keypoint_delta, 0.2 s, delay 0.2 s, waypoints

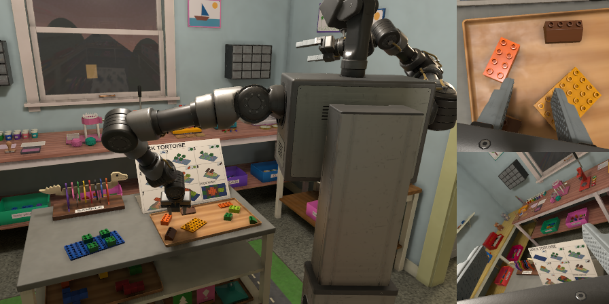R 295 43 1368, -82 16 54, 56 43 71, 110. L -189 662 1230, -5 83 56, 100 0 8, 45. Base. Camera 738, 1 31 95, 100 -2 0

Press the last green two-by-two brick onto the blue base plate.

R500500500 L588503539527500487527501511 B500500500
